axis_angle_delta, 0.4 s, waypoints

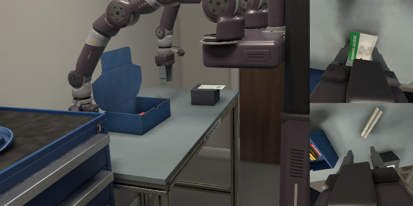R 481 -277 902, 1 0 -100, 0 -100 0, 54. L 537 268 803, 0 0 -100, -98 -20 1, 70. Base. Camera -290 1282 1266, 46 -85 -26, -89 -46 -6

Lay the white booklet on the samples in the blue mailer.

right rotation: 0.25 0.01 0.97 0.7
left position: -0.9 -0.5 8.0; rotation: 0.15 0.03 0.99 0.5; gripper: 6.8
base: 0.0 0.0 0.0
